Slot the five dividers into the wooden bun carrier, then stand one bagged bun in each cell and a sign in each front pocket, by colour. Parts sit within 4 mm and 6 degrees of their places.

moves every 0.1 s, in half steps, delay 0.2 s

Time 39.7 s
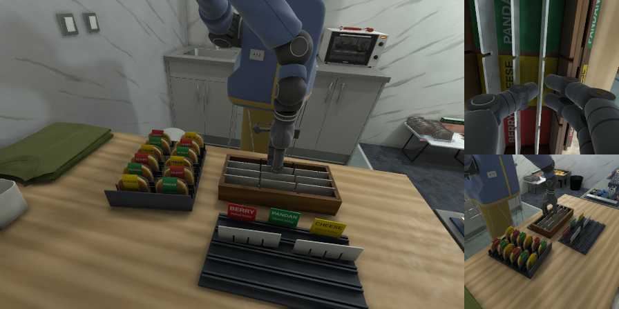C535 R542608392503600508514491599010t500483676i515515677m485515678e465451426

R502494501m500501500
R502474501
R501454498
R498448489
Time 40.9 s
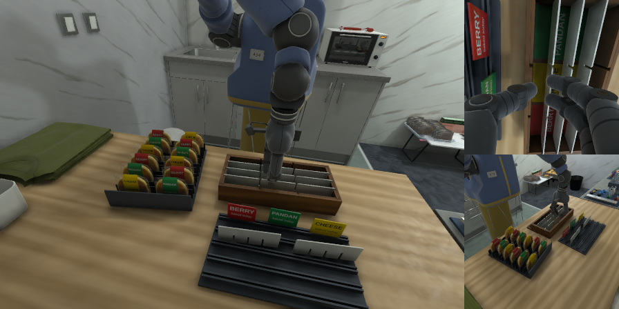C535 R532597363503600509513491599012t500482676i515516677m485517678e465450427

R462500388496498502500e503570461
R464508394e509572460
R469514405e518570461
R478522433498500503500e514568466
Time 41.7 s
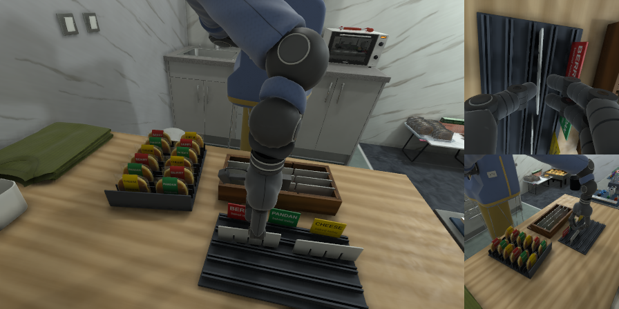C535 R519602330501600508513492599012t500482676i515516677m485517678e466471415

hold
hold
hold
R502512501
R500526503498500499500
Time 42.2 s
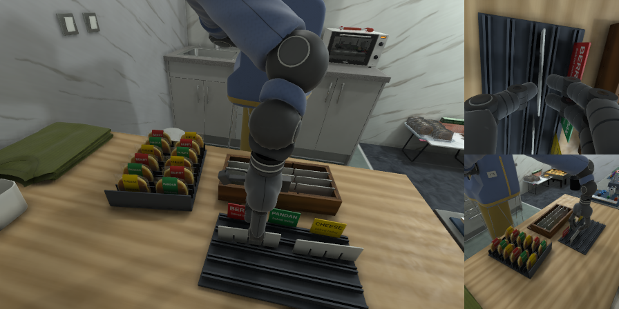C535 R519602330501600507513493599012t500482676i515516677m485517678e467472415

R500532503
R500526503
R503514502
hold
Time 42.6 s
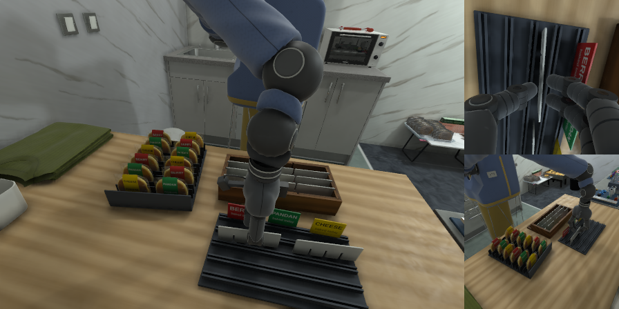C535 R518607330502600507513493599012t500482676i515516677m485517678e465476414

R503498502
hold
Rt500503500i500497500m500496500
Rt500504500
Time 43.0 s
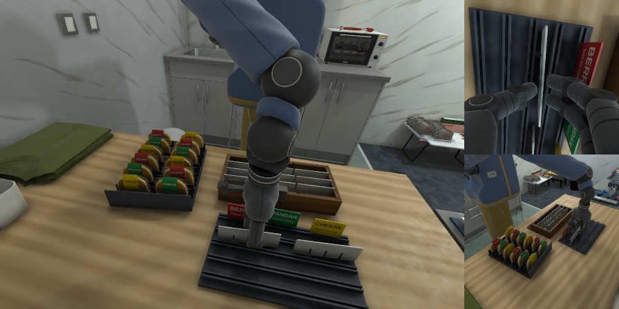C535 R519609330502600507513493599012t500482676i515516677m485517678e465476413

Ri500496500m500496500
Rt500504500i500496500m500495500
Rt500504500
Rt500504500i500496500m500495500
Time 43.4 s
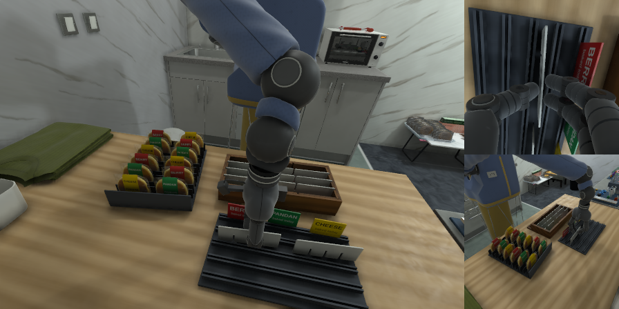C535 R518609330502600507513493599005t500486676i515513677m485513678e465476413

R502494501t500499500i500496500m500499500
R502476501499504502500t500503499i500498500m500497499
R502452504499510502500t500511495i500493497m500492496
R504424512499526502500t500520490i500489494m500486493
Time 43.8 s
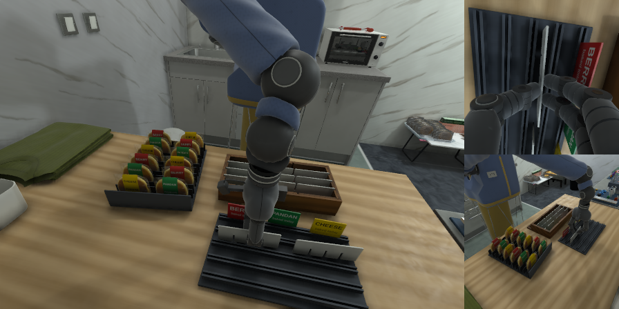C535 R518609330502600507513493599001t500488677i515511678m485510678e465476413

R506410523502544501500t500520490i500486493m500485493
R510416539503554502500i500486493m500485493
R512432552503558502500e465478519
R517452563503560502500e457486519
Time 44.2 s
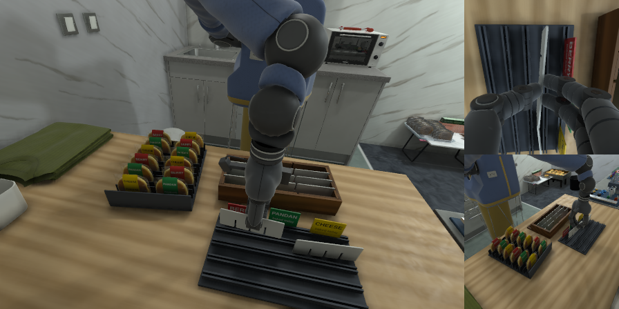C535 R519593333502600506535494593000t500490676i515510677m485509677e460468418

R517464570503560502500
R516480575503560502500
R518490576504558501500
R518498576504558501500
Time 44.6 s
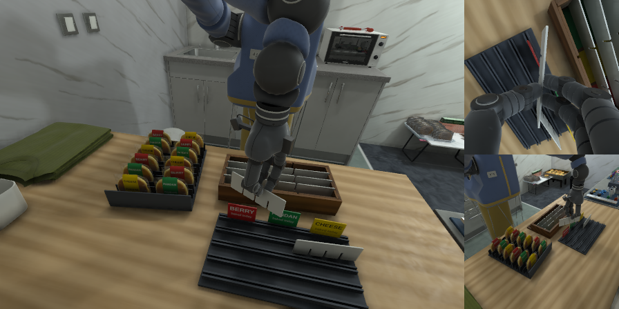C535 R521584344503600506567494574000t500490676i515509677m485509677e452465422

R518500576504560501500e451524510
R519504581506560499500e451524510
R518504583506558499500
R518512586503556500500
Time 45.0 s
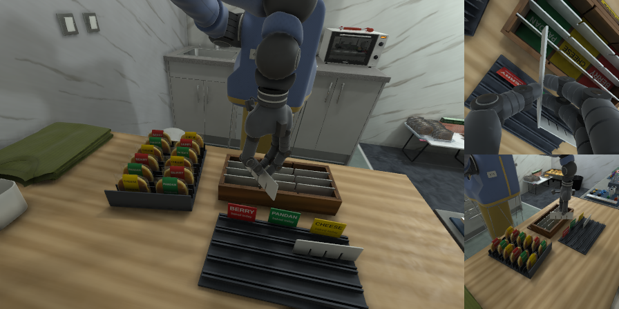C535 R524583360505600506592493539000t500490676i515509677m485509677e440469425

R518524583503554500500
R514534564506544499500
R511536537506530499500
R507524515503514500500
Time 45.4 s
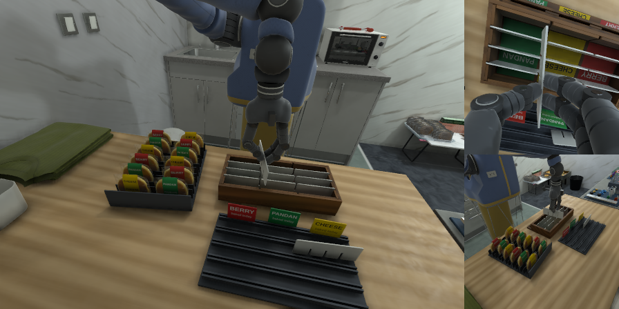C535 R528587379508600505600492495000t500490676i515509677m485509677e429477427

hold
hold
R502496501500500500500
R502498501
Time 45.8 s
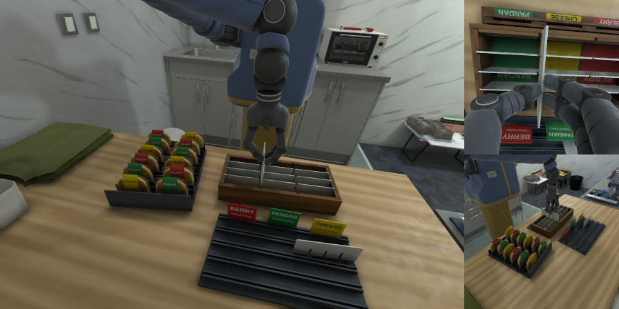C535 R529592381509599506599492485000t500490676i515509677m485509677e428480426

R499502502501500498500
R496504499504498498500
R496504499
R502504501
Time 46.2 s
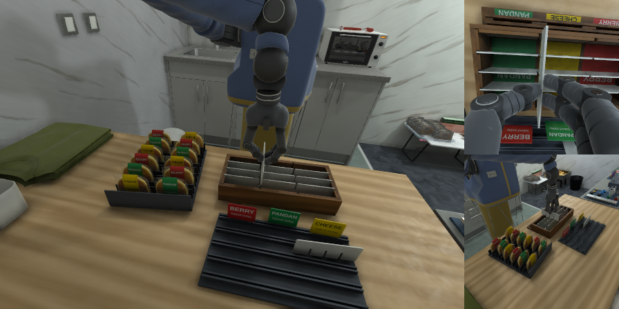C535 R528592382510599506598491485000t500490676i515509677m485509677e427481427

R503508502e501502498
R503510502
R503510500
R502510497
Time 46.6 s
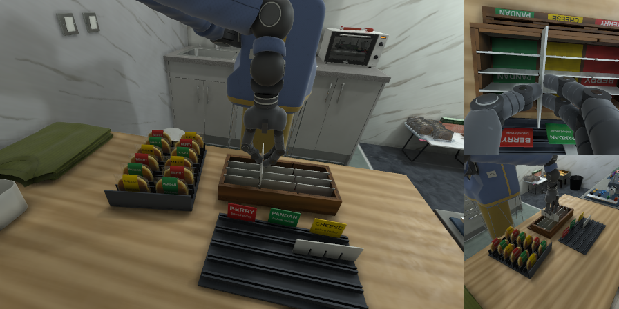C535 R528594381510599507599491486000t500490676i515509677m485509677e427481426

R501512498497500500500
R502516504494500501500
R504520508492500501500
R504522508490500500500
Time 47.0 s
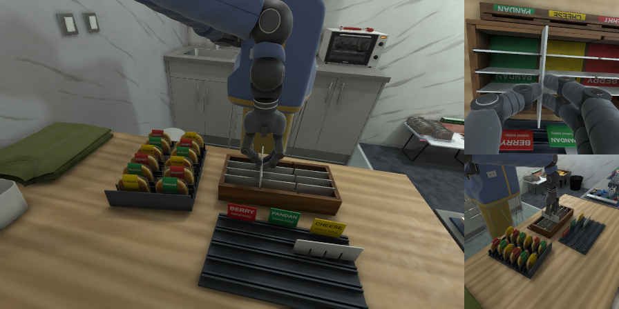C535 R528596381510599507599491486000t500490676i515509677m485509677e427482426

R503522507492500501500
R501520506494500501500
R503514502
hold
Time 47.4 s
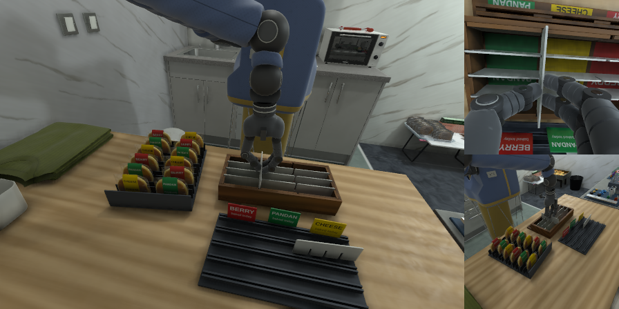C535 R528602382509600501599491486000t500490676i515509677m485509677e426486425

hold
R502498501
hold
hold
Rt500510496i500492497m500492497
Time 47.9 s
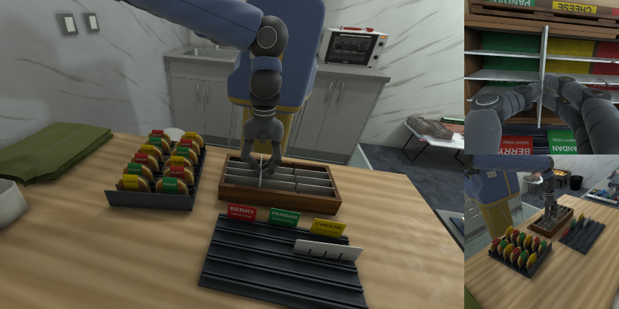C535 R528603382509600500599491486000t500490676i515509677m485509677e426486425

Rt500501500i500499500m500499500
Rt500499500i500502500m500501500
Rt500497500i500503500m500503500
Rt500497499i500504499m500504499
Rt500496500
Rt500497500i500503500m500504500
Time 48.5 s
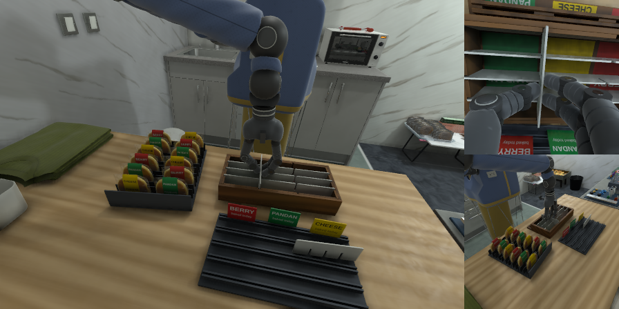C535 R528603382509600500599491486003t500487676i515512678m485511678e426486425

Rt500497501
R504488501500502500500i500502501
R506468495500506500500m500502501
R518458478500516500500t500499500e518478498
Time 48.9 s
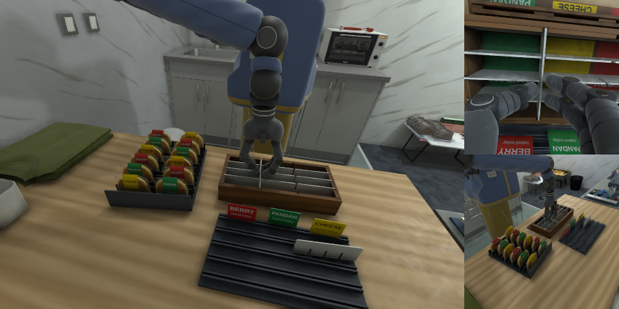C535 R528603382509600500599491486010t500483676i515515677m485515677e426486425

R533464452499530502500t500499500
R547480433500544503500i500501500
R551492423500554503500
R551498423499558502500e568498469
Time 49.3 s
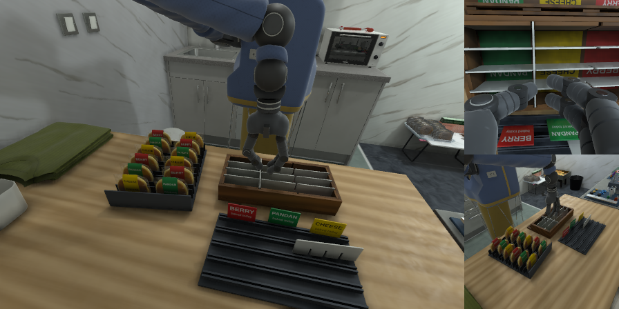C535 R532596375509600499595491471012t500482677i515516678m485517678e433483422

R547498426497560500500e573482476
R547496430497560500500e570492476
R545500432497560500500
R545502432497560500500e568522472
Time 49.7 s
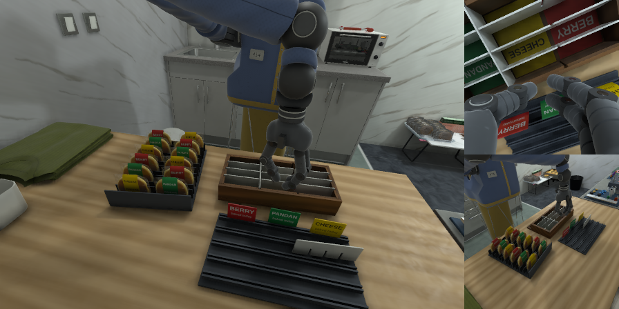C535 R541596361507600497579492439013t500482677i515517678m485517678e444482418

R545502432499560502500e582500477
R547500430499560502500e588498479
R548498428496558502500e589514477
R550506425496558502500e593536475
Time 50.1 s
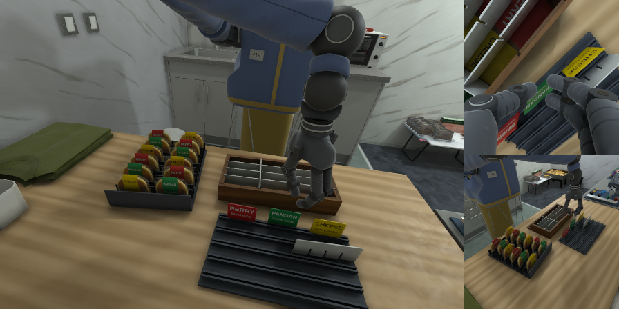C535 R551596344504600495541494409013t500482677i515517678m485517678e465483411

R552510419497558500500e603544475
R549518427497550500500
R536526449499536502500
R520524472497520500500
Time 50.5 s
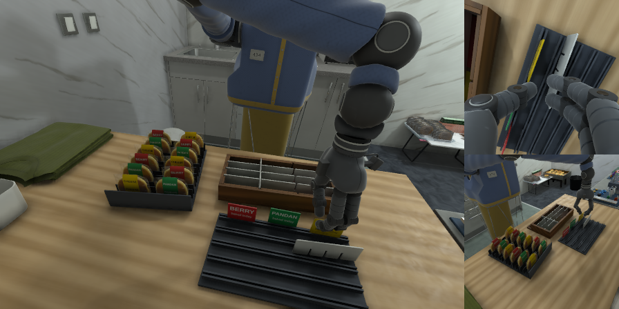C535 R560598330501600494505494400013t500482677i515517678m485517678e480488407

R505510489497508500500
R500500500
hold
hold
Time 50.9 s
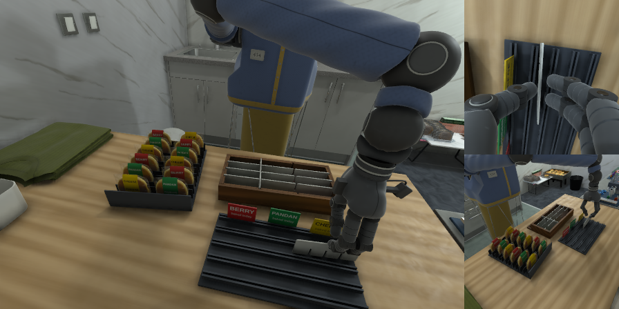C535 R565602322499600494487494401013t500482677i515517678m485517678e490494405

hold
hold
R499498502
hold
R499498502
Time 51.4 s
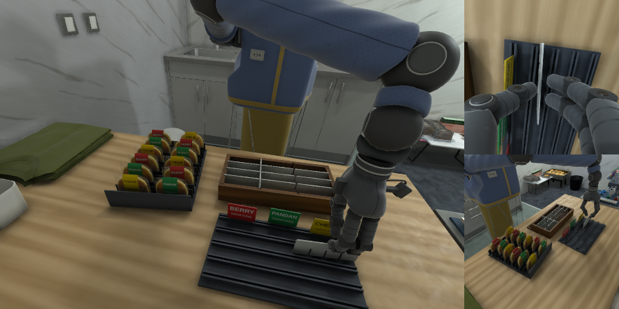C535 R565602323499600493487493401013t500482677i515517678m485517678e490494405

hold
hold
R500512503
R500526503
R500532503
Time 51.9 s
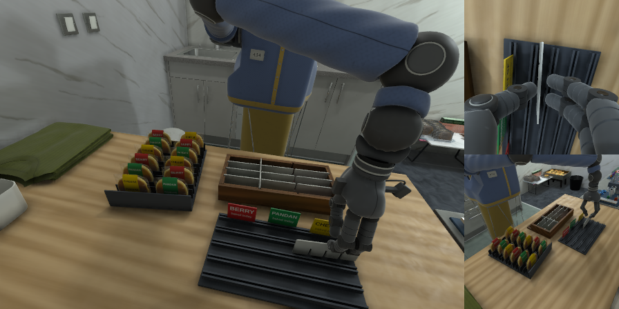C535 R564603323499600493487493401013t500482677i515517678m485517678e490495405

R502524501
R500512503
R500502503
hold
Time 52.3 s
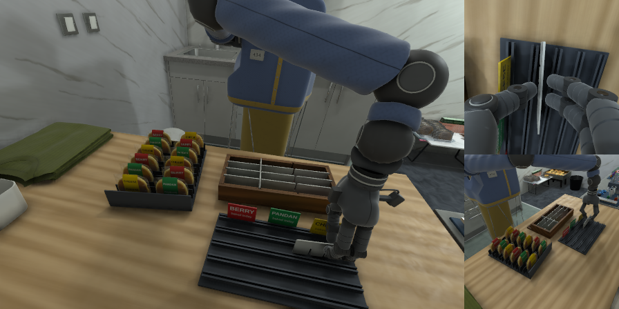C535 R564609323499600493487493401013t500482677i515517678m485517678e490499404

hold
Rt500504500i500496500m500495500
Rt500505500
Rt500505500i500495500m500494500
Rt500505500i500495500m500494500
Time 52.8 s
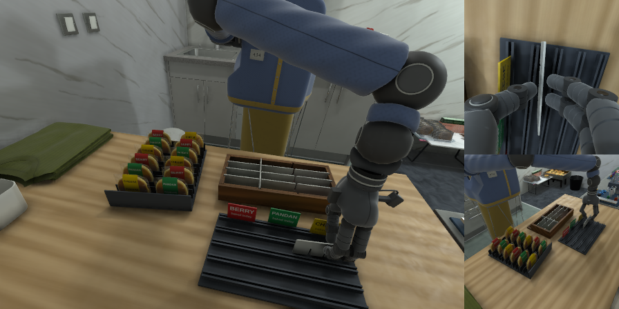C535 R564609323499600493487493401012t500482677i515516678m485516678e490499404

Rt500505500i500495500m500494500
Rt500501500i500495500m500499500
Rt500504498i500498499m500496498
Rt500512494i500492496m500490495
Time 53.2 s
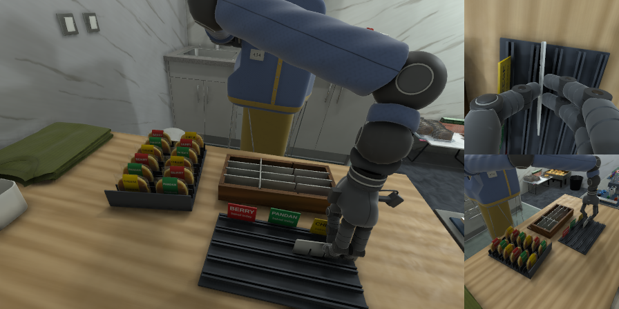C535 R564609323499600493487493401000t500488677i515511678m485510679e490499404

Rt500520490i500487494m500484493
Rt500521489i500485493m500483492
R500494503
R500474503498498499500i500485493
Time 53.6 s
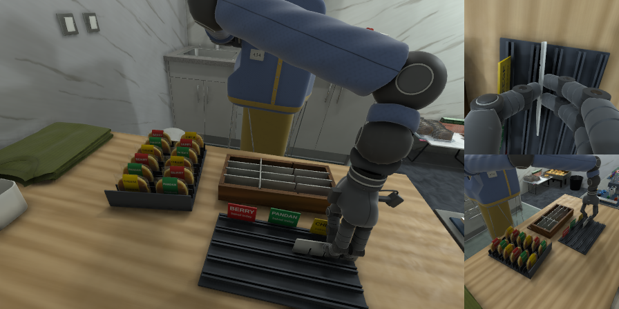C535 R564609323499600493487493401000t500489676i515510678m485509678e490499404

R500448503498492499500e498468506
R498422513500476500500e488446514
R498408528501460498500e479434517
R493412544501450498500
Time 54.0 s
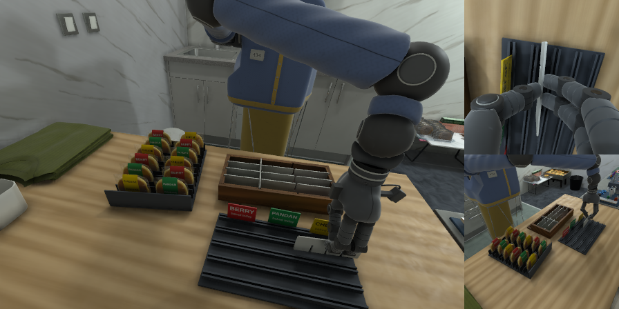C535 R564602323500600492491492401000t500490676i515509678m485509678e488492406

R489426561501444498500
R488446577502442497500
R488462584502440497500e435456523
R488480587502440497500e441464522
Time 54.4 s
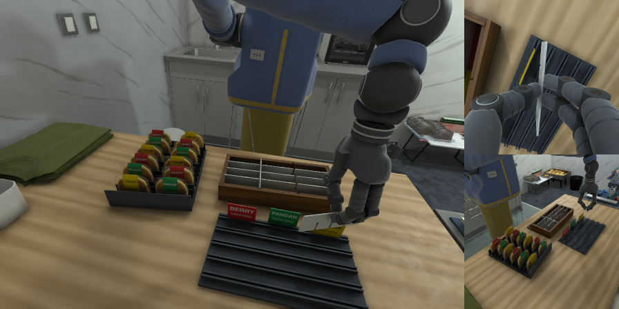C535 R563586333504600493528492404000t500490676i515509678m485509678e476478411

R488490587504440498500
R489498590504440498500
R489500590504438498500
R489504592504438498500e459482517
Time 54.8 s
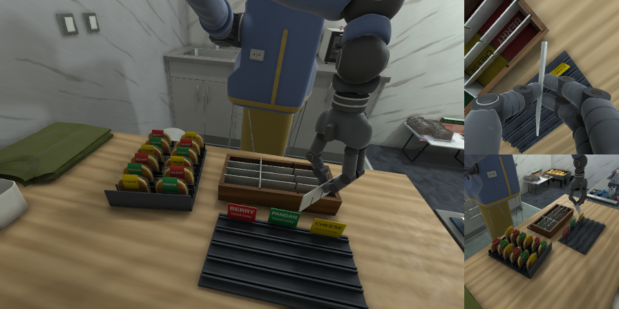C535 R560582351508600496565492425000t500490676i515509678m485509678e464471416

R487506596506440499500e463480518
R489516600506442499500e468488514
R489528592506448499500e471500509
R493540566503460500500
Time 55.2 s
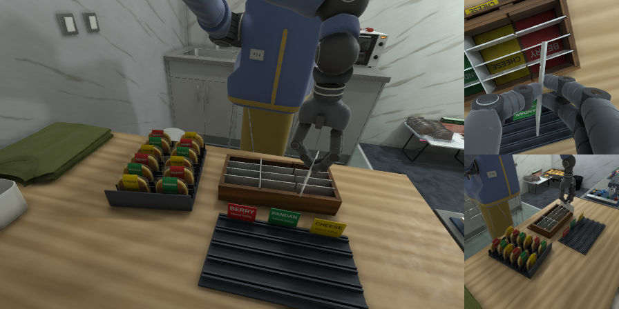C535 R558583367510600500589491455000t500490676i515509678m485509678e458467419

R495540538503474500500
R502528518503486500500
hold
hold
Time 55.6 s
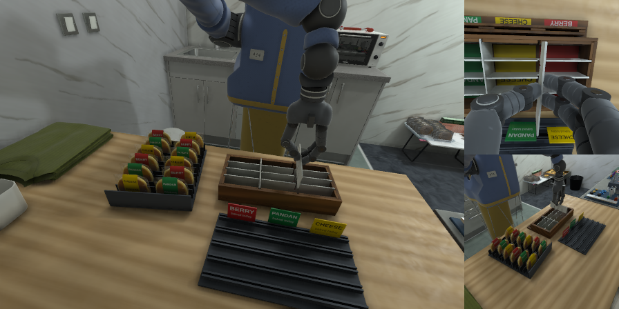C535 R556591382510599505598491484000t500490676i515509678m485509678e453468420

R502496501
hold
hold
R503498500
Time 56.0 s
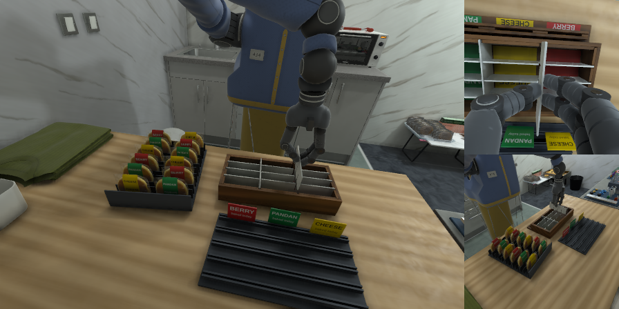C535 R556591382510599505598491485000t500490676i515509678m485509678e453468420

hold
R504498501
hold
hold
hold
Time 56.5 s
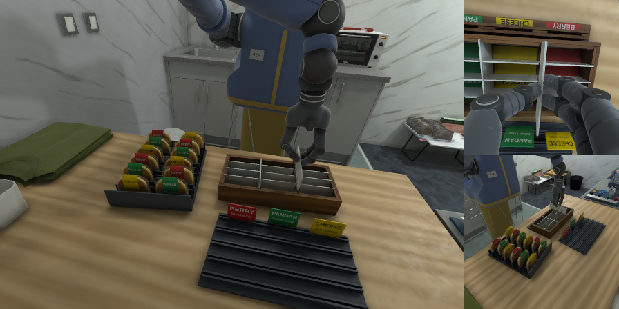C535 R556591382510599505598491485000t500490676i515509678m485509678e454468420

R502504501500498500500
R502510501500494500500
R502514501
R502512501
R503510500
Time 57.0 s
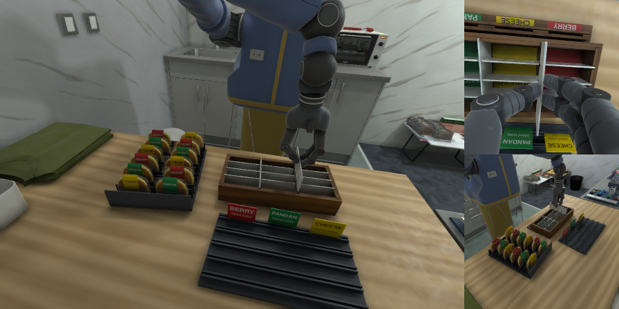C535 R556593382510599506599491487000t500490676i515509678m485509678e454469419

R501510498
R503514500497500500500
R502518504494500501500
R503522507492500501500
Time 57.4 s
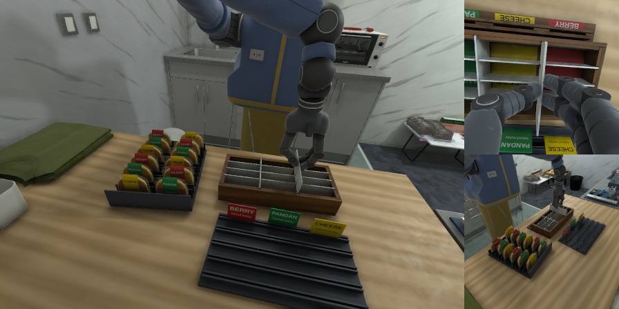C535 R556596381509599505599491487000t500490676i515509677m485509678e454471418

R504524508492500501500e502506497
R504524508493500500500
R504522505494500501500
R500514503
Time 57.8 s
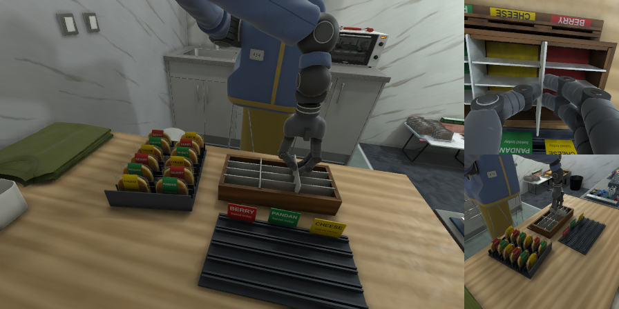C535 R557601382509600500599491488000t500490676i515509678m485509678e454473418

R502506501
hold
hold
Rt500510496i500492497m500492497
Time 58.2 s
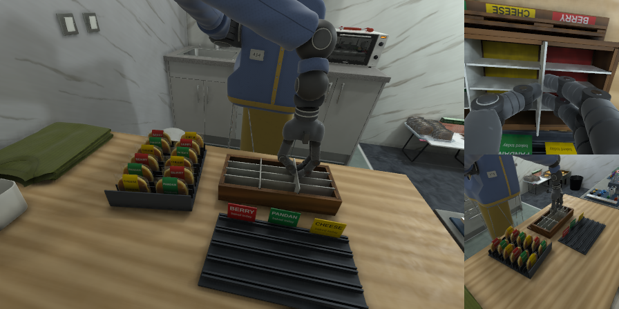C535 R556603383508600499599492488000t500490676i515509678m485509678e455474417

Rt500499500i500499500m500499500
Rt500498500i500501500m500501500
Rt500497500i500503500m500502500
Rt500497500i500504500m500504500
Rt500492500i500508499m500509499
Rt500481501i500516500m500517500
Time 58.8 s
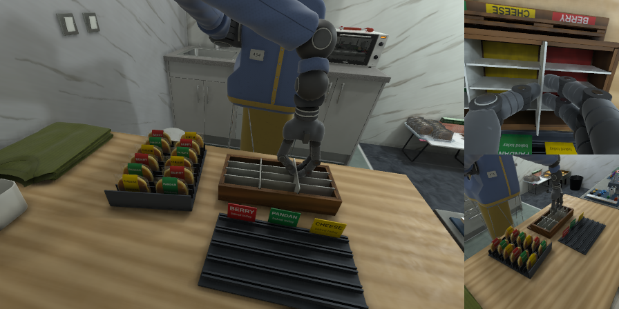C535 R556603383508600499599492488001t500488676i515511678m485511678e455474417

Rt500472500i500522500m500521500
Rt500461499i500525501m500524500
Rt500458498i500528500m500527500
Rt500460496m500521500
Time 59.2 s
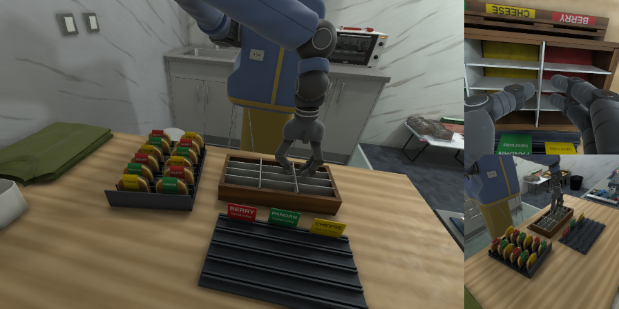C535 R556603383508600499599492488029t500474675i515526678m485525678e455474417

Rt500471496
R502502501
Rt500504502
R500486503t500518505
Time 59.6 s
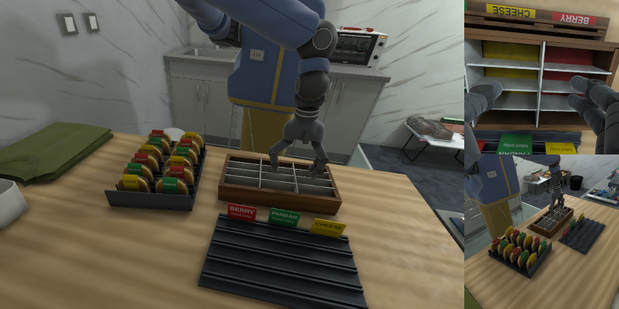C535 R556603382508600499599492488105t500425672i515553678m485552678e455474417

R499468504t500520505
R482458512500498500500t500516503
R457460523500496500500t500507501
R429468538502496501500e433472536
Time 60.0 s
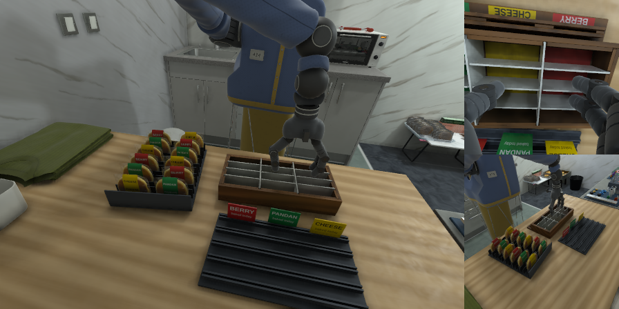C535 R556601383508600499599492488093t500438675i515553678m485553678e454473418

R407478552500494503500e417474545
R395484559500492503500e407478552
R392488561502490504500e404486557
R393488559502490504500e409486561
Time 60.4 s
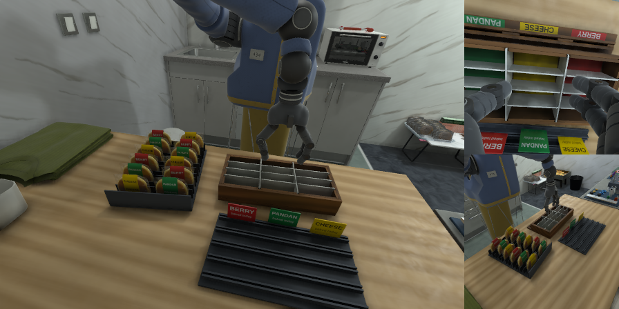C535 R539594392507600499599493492086t500445676i515553678m485553678e436465429

R393488559502490504500e407486567
R393488559501490506500e407488569
R393490559501488506500e411490575
R393490559501488506500e412492580
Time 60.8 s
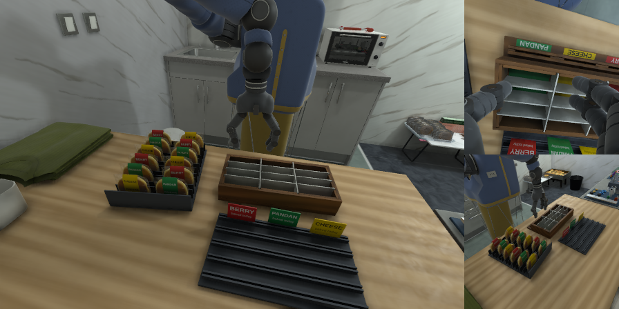C535 R519592402506600499600494498086t500445676i515553678m485553678e421463439

R392488561501490506500e412494587
R392488561501490506500e413498593
R393488559502490504500e417502598
R395492556502492504500e418510599
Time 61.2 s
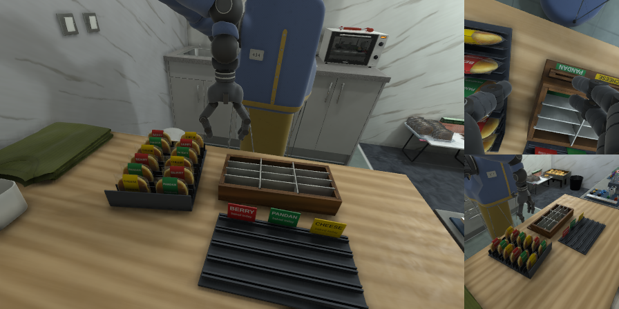C535 R493590417503600499600497507086t500445676i515553678m485553678e398461462

R401498555502494504500e425516596
R420508544502494504500
R447518531
R472520515500498503500
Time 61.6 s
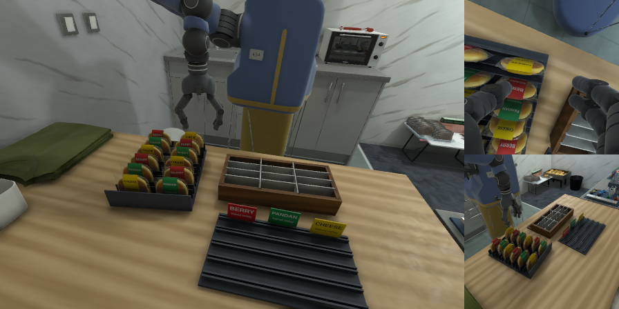C535 R471589428502600500599498513086t500445676i515553678m485553678e383463481

hold
hold
hold
hold
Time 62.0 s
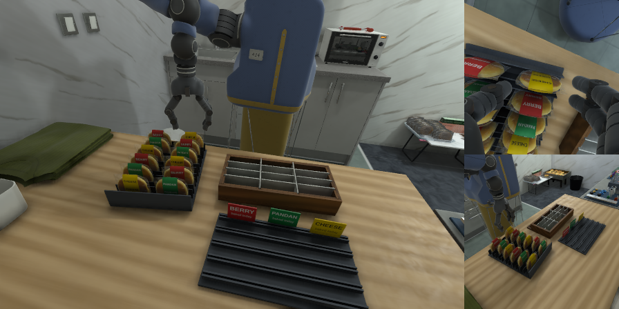C535 R466593431501600500599499514086t500445676i515553678m485553678e380466484

hold
R500510500499500502500
R500522500
R500530500
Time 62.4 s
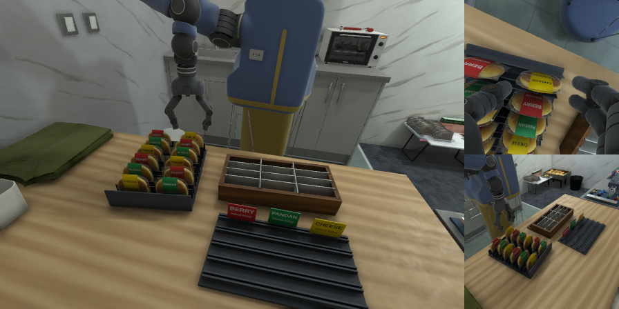C535 R466593431500600500599500514086t500445676i515553678m485553678e380466483

R502530501e498518489
R502526501e500516490
R504518501
R503510502
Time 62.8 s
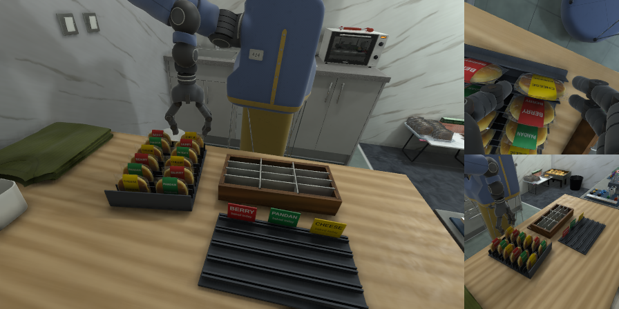C535 R465600431500600500599500514086t500445676i515553678m485553678e380469480

hold
hold
hold
hold
Rt500504500i500496500m500496500
